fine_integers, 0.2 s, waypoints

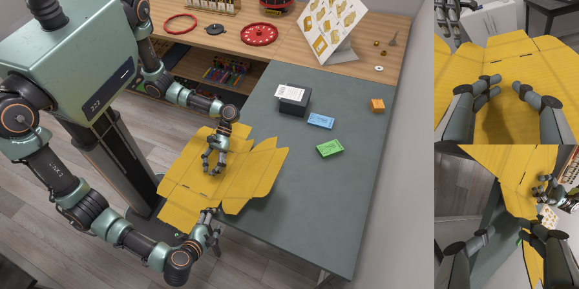R 482 -132 876, 1 83 -56, -40 52 75, 39, tips 0 -29 146, 12 28 147, -12 28 147. L 365 47 846, -5 -85 -53, -95 20 -22, 17, tips 0 18 145, 12 -16 146, -12 -17 147. Base. Camera 718 -388 1764, -33 49 -81, 90 42 -11
48176,-13179,87556,-5321,25542,13515,3947,0,-2856,14558,1151,2787,14675,-1152,2815,14670,36460,4675,84579,13490,-18827,9949,1748,0,1785,14515,1152,-1640,14639,-1151,-1707,14666,0,0,0

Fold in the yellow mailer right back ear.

48194,-13188,87518,-5324,25552,13493,4019,0,-2885,14564,1151,2777,14681,-1152,2753,14665,36525,4691,83869,13482,-18828,9943,1739,0,1827,14602,1151,-1675,14651,-1152,-1660,14629,-6,-3,-1
